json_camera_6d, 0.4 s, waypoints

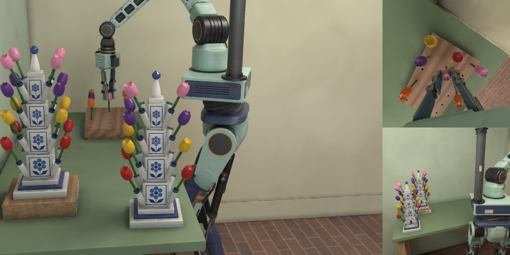R -359 -143 2226, -3 96 29, 57 -22 79, 25. Base. Camera 643, 3 -96 -29
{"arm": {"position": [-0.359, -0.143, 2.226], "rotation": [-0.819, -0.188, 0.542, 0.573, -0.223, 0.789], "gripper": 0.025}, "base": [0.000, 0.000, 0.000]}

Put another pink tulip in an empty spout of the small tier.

{"arm": {"position": [-0.358, -0.152, 2.223], "rotation": [-0.819, -0.188, 0.542, 0.573, -0.223, 0.789], "gripper": 0.000}, "base": [0.000, 0.000, 0.000]}
